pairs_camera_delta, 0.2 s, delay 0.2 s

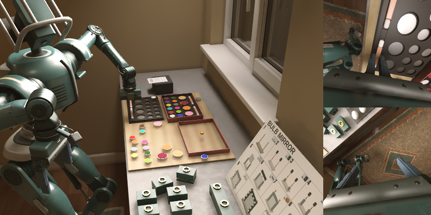R -276 175 870, 3 88 48, -21 47 -86, 110. L -158 18 1729, 4 93 38, 99 -9 11, 11. Base. Camera 878, -3 -88 -48

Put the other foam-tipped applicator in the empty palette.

R: position x=+0 y=+0 z=+0 | L: position x=+0 y=+4 z=+1 rotation rx=-3.0 ry=+0.3 rz=-0.3 grip=-3 | base forward=+0 left=+0 turn_left=+0.0
